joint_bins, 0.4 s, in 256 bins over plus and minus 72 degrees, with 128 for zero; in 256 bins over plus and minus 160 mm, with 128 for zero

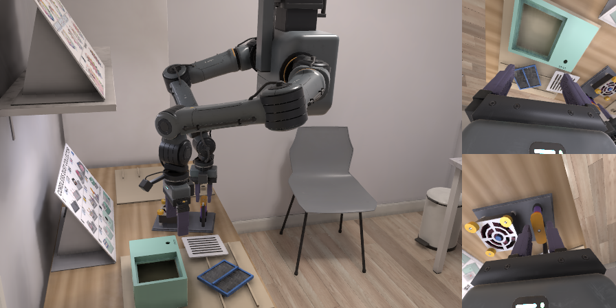R joints 76 6 -112 103 -69 -19 112, 312 7 915, 0 0 -100, -96 28 0, 32. L joints 93 61 -107 103 -76 -2 -39, 455 370 1039, 0 0 -100, 17 -98 0, 94. Torso joints 633. Base. Camera 582 1425 1653, -23 -90 -36, -97 24 2

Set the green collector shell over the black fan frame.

133 132 130 137 125 131 132 113 125 124 129 121 129 128 142 146 127 128 128 128
